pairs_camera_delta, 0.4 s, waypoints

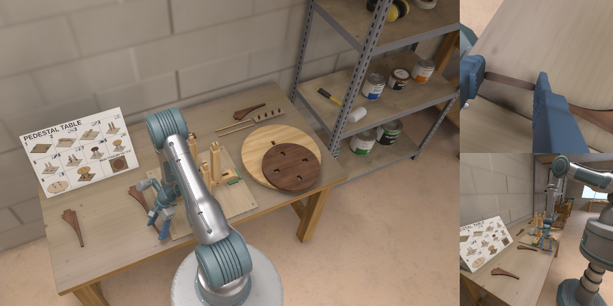R -321 292 1610, -43 68 59, -62 -70 35, 66. Base. Camera 2247, 2 -62 -79

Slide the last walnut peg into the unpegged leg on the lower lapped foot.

position x=+162 y=+21 z=-43 rotation rx=+1.1 ry=-3.5 rz=+14.1 grip=-6 | base forward=+0 left=+0 turn_left=+0.0
